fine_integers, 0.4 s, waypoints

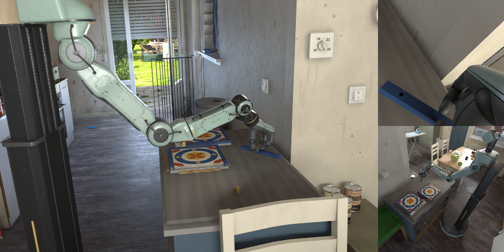R 736 259 85, 1 -1 -100, 78 62 0, 5, tips 22 38 129, 24 70 131, 8 54 76, -14 52 68. Base. Camera 560 -1166 617, -9 96 -27, 100 8 -5
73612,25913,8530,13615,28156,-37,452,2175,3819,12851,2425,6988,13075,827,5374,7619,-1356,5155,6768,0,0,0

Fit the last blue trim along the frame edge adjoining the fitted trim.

61459,24330,8411,6435,30674,-71,23,2243,4519,12530,2543,6411,12744,827,5376,7610,-1352,5071,6812,6,0,-1
